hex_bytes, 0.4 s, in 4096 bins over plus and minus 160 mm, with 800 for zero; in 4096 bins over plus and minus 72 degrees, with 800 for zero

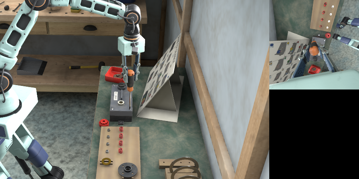R 3 807 1299, 0 100 1, -90 0 -43, 32. Base. Camera 1051, 1 56 83, 100 -3 0

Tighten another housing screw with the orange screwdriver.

7F37F77F6800803D7BD61800800800
